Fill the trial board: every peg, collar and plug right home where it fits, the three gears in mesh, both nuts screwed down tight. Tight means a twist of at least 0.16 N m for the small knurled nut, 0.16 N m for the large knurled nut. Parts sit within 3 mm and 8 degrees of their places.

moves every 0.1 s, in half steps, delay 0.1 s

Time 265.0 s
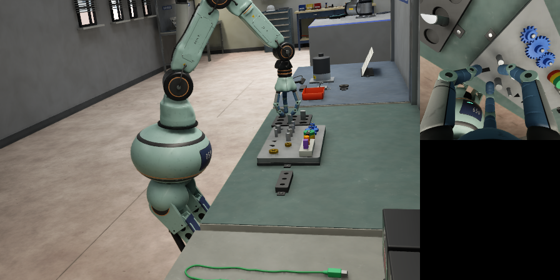C517 R572622734500600499495499400034t500475646i521512647m479512647e512499721

R508506610502512499500
R507506608501512502500
R507504608501514502500
R510504608502514499500
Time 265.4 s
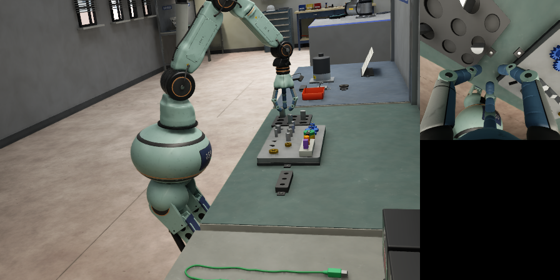C517 R574623762499600499484499401034t500475646i521512647m479512647e516504732

R510506608502512499500
R509508607502512499500
R507510595502510499500
R505512579500508500500
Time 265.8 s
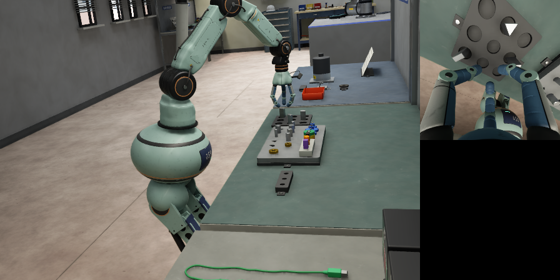C517 R576625784500600499475499403034t500475646i521512647m479512647e520510744

R503514553500506500500
R502514529
R500510510
R500506503503500500500
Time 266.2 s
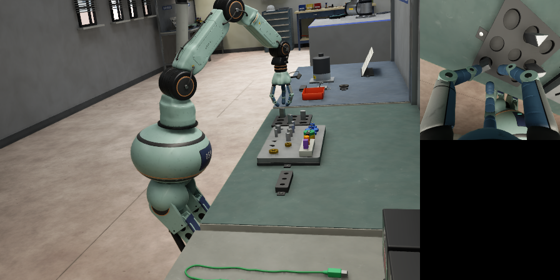C517 R576628792500600499472499404034t500475646i521512647m479512647e521514749

hold
hold
hold
R500504500500502500500
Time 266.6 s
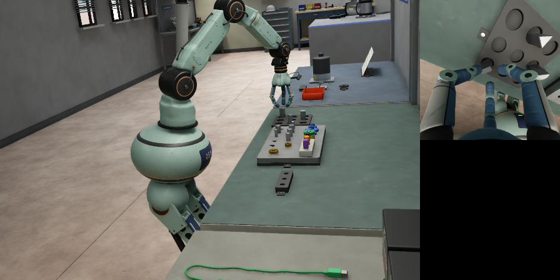C517 R576628792500600500472500404034t500475646i521512647m479512647e521514749

R500508503500504500500
R498518504500504500500
R496526505500504500500t500504500i495497500m505497500
R497526502
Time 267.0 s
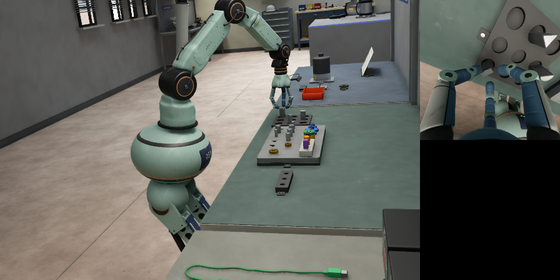C517 R576632793500600500469500405032t500475646i521512647m479512647e523516750

R500522500t500504501m505497500
R500514500t500504500i495497499m505497499
R500506500t500505500i495497500m505497500
R500502500t500506500m505497500
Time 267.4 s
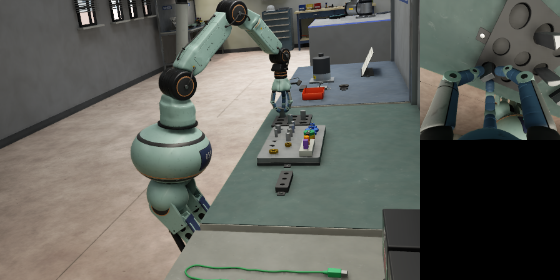C517 R576635793500600500469500405019t500481647i514508646m486508647e524517751

Rt500505500i496498500m505497500
Rt500505500i495497500m505497500
Rt500502499i497498499m503498498
R500500500t500506497i493496496m508495495
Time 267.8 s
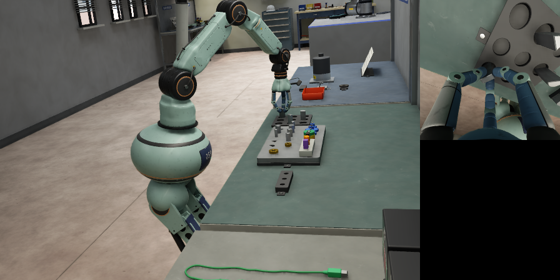C517 R576635793500600500469500405012t500485648i512507648m489507648e524517751

R500498500t500509495i489493493m512493492
R500492500t500510494i489493492m512492492
R500480500t500510495i490494494
R500464500
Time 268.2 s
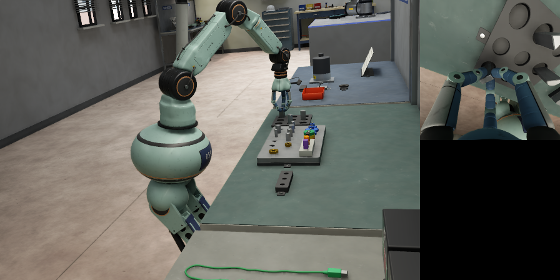C517 R576633793500600500469500405009t500486646i510505645m490507646e523516750

R499450496i491495495
R496444485
R494452462
R490468437m510491493
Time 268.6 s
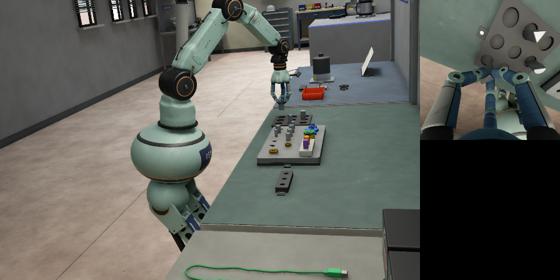C517 R575621787500600500469500405009t500485646i510505645m490506646e519510745

R486484415
R482494401500498500500
R480498395
R480500392
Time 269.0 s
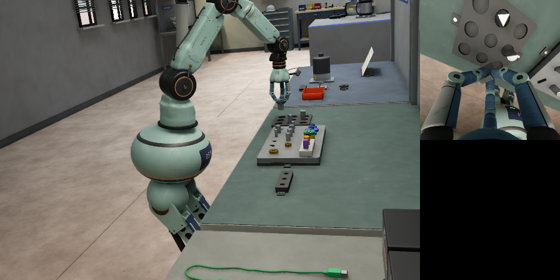C517 R571620769500600501470501405009t500485646i510505645m490506646e513502734

R480500392498498501500
R481500393m509490493
R481500393
R481502396498498501500
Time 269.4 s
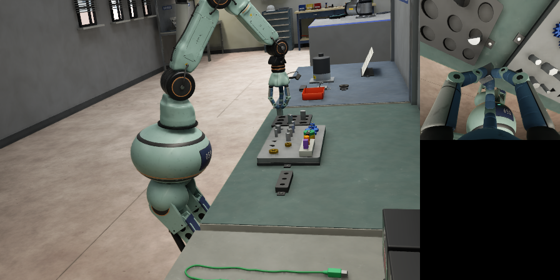C517 R567620745500600501471500404009t500485646i510505645m490506646e508497723

R485508408i492496496m509490494
R486516423
R491522449
R495522474
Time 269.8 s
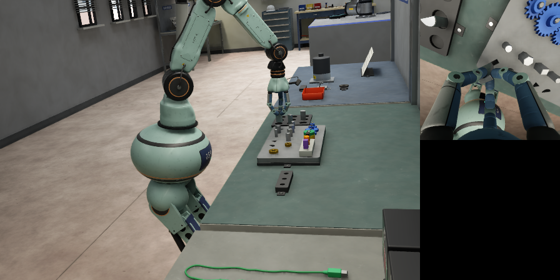C517 R564623728499600500472500404009t500485646i509505645m490506646e507496717

R498516491
R499508498
R500504500
hold
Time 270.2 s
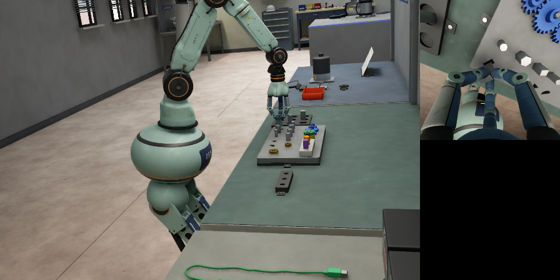C517 R563626727499600500472500404009t500485646i509505645m490506646e508497717

hold
hold
R502504499500498500500
R502506499t500511495i494496497m510489493
R502508499500498500500
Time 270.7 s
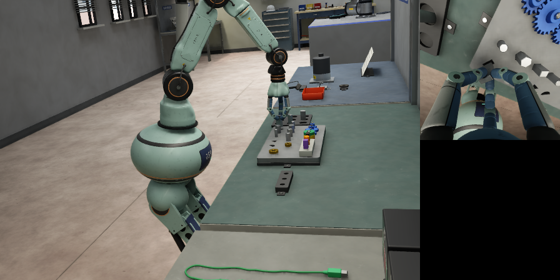C517 R564627727499600500473500404009t500485646i509505645m490506646e509497717

R503508498
R502510499502498499500t500508496i498498498m506492495
R500510500
R500510500i498498499
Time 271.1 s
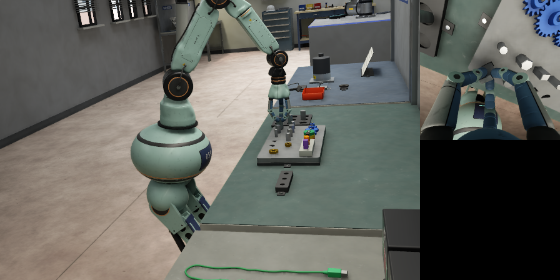C517 R564629727500600500474500403009t500485646i510505645m489506646e510498717

R500510497
R500512497
R500512497
R502510499
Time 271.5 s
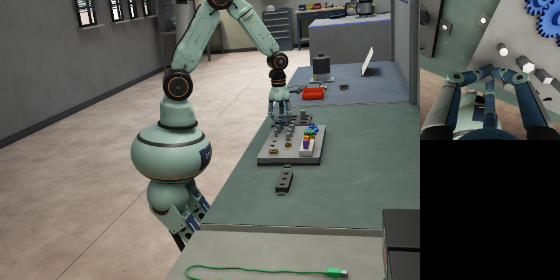C517 R564631726500600500474500403010t500485646i510506646m489506646e512499717

R500510500
R500512500
R500510500
hold
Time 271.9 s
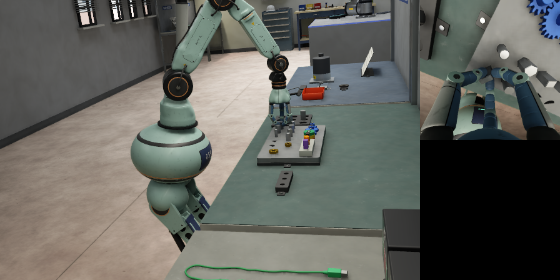C517 R564633726500600500474500403009t500485646i510505646m489506646e514500717

Rt500510496i496497498m508491495
Rt499510495i495496497m509490494
Rt499511494i493496496m510489493
Rt500507497i496497498m506493496
Rt500501500i499500500m501499500
R500500500t500498500i502501500m498501500
Rt500496500i504502500m497502500
Rt500492500i509505500m492504500
Rt500491500i509505501m490505500
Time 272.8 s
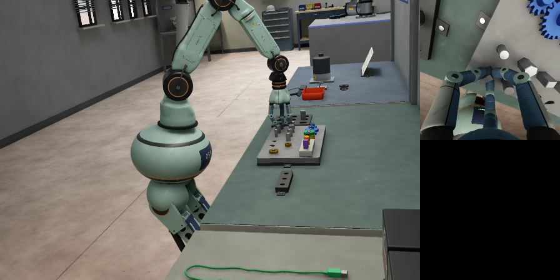C517 R564633726500600500474500403018t500481646i513508646m486508646e514500717

Rt500495500i507504501m493504500
hold
hold
R500496500i501501500
R500488500
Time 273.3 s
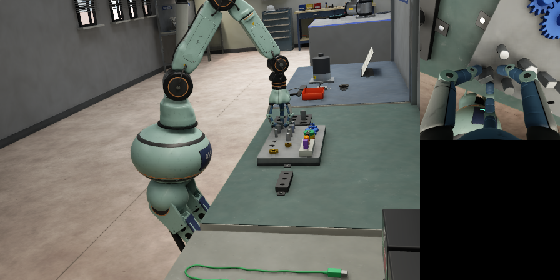C517 R564633726500600500474500403032t500476646i520511647m479512646e514500717

R500476500t500501500i499499500
R502462503500498500500t500502500i497498499m502499500
R505454506500496500500t500505498i492496497m506496498
R512460519498488501500t500502499i497499499m502499499
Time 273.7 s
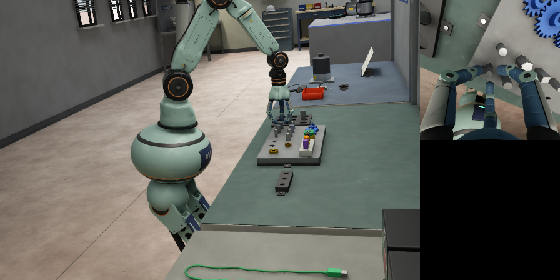C517 R565627726500600500475500403029t500477646i519511646m480512646e509497717

R521470531500480500500t500505499i494497498m506497498
R530486543500474500500t500500501i500500501m501500500
R533498550500468500500t500503499i496497498m505497498
R537504555500466500500t500498501i505502502m497502502
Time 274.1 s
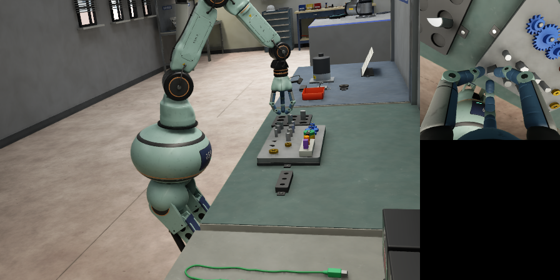C517 R570622734500600500491500400020t500481646i514508645m484509645e510498720

R538504556500464500500t500498501
R538506556502464499500i505503502
R538506556502466499500m498501501
R538506556500464500500
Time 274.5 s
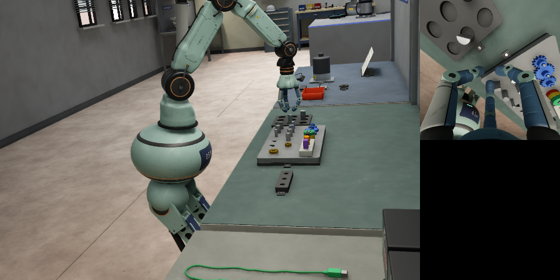C517 R578623746500600500518500402026t500479646i518510646m482511646e517503726

R538506556500464500500
R538506556503464500500
R538504556503464500500
R537504555502466499500
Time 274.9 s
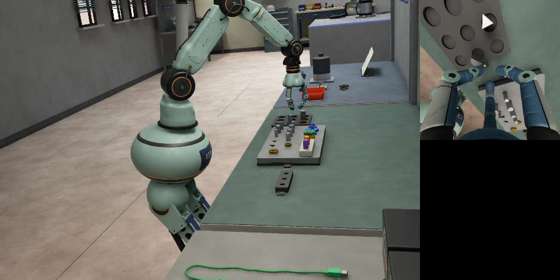C517 R586624759499600500544500410026t500479646i519511646m482511647e523510733

R536506553502466499500
R532510549500470500500
R528512539500474500500
R518514527502482499500
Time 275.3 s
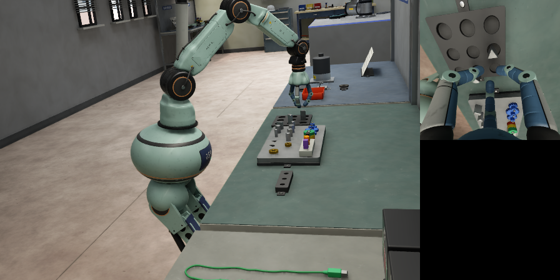C517 R595626771499600499566500425026t500479646i519511646m482511647e529517739

R509514516502490499500
R505510506
hold
R500502500
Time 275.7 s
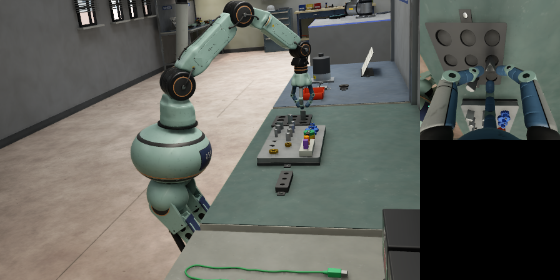C517 R596628773500600500569500428026t500479646i519511646m482511647e530519740

hold
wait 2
R500504500
R500510500500498500500
R500518500
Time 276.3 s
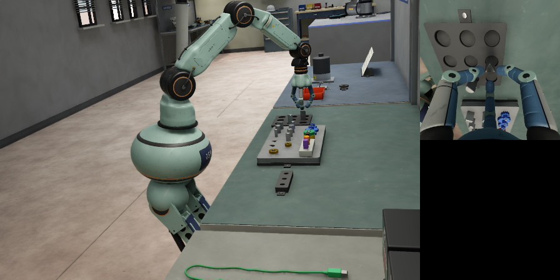C517 R596630773500600500570500428026t500479646i519511646m482511647e530519740

R500524503t500504500i496498500m504497500
R500526503
R500522500t500505500i496498500m505497500
R499514498t500505500i496498500m505498500
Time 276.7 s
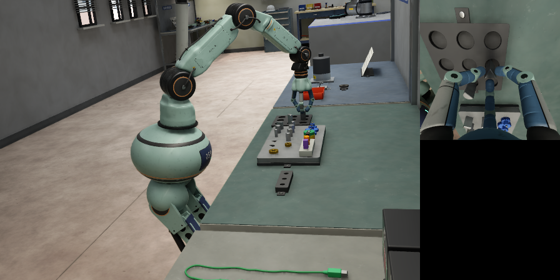C517 R596634773500600500570500428018t500483646i515509647m485508647e532522741

R500506500t500504500i496498500m505498500
R500502500t500505500i496497500m505497500
Rt500505500i495497500m505497500
Rt500502499i496498498m504498498
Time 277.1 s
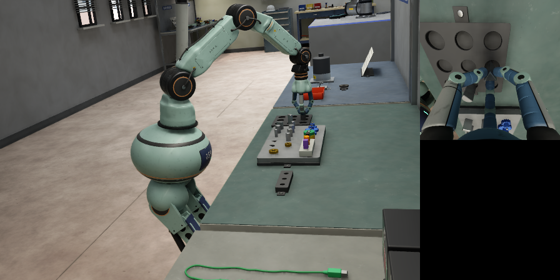C517 R596635773500600500570500428011t500487647i513507648m489507648e532522741

Rt500506496i490495494m509494494
Rt500511493i485492490m515491490
R500498500m515492490
R500492500t500511494i486492491
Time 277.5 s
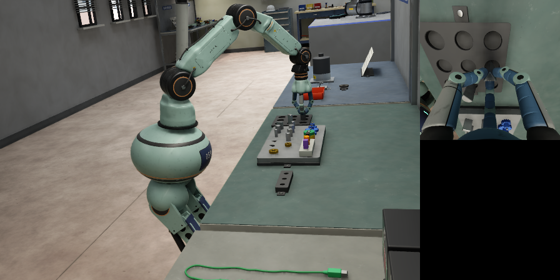C517 R596635773500600500570500428009t500488646i511507646m490506646e532522741

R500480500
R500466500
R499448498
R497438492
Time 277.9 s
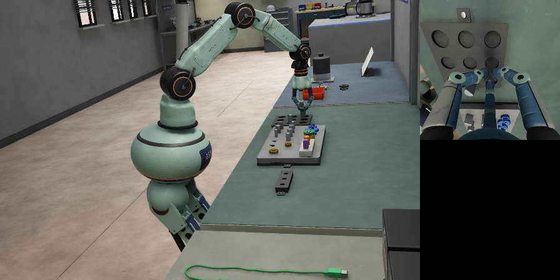C517 R596628773500600500570500428008t500488646i511507646m490506646e530519740

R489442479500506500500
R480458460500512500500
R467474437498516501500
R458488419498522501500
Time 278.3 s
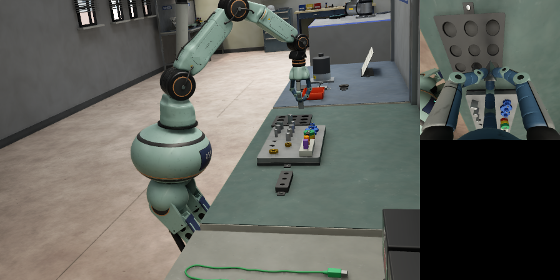C517 R591618764500600500564500423008t500488646i511507646m490506646e523510734

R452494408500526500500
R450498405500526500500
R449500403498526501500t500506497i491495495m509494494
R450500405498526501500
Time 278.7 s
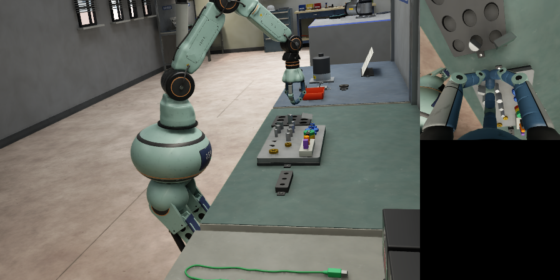C517 R580617744500600500548500412000t500492644i506503643m495503643e515501724

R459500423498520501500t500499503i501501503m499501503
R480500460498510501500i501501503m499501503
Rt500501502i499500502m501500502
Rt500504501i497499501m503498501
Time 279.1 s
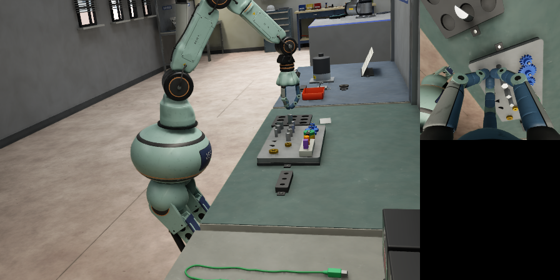C517 R575617733500600500539500408001t500491647i508504647m493504647e510498719

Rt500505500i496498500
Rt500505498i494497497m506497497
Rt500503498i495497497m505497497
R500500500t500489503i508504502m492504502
